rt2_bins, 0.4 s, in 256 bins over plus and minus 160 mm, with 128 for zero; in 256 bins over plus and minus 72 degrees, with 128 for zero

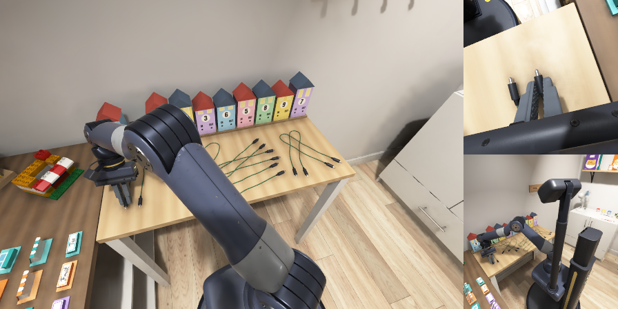R 429 365 21, -43 4 -90, 7 100 0, 10. Base. Head -16 48. Camera 17 132 600, 64 -19 -74, -28 -96 0

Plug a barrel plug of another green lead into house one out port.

0 137 120 161 128 128 109 255 128 128 128 128 128
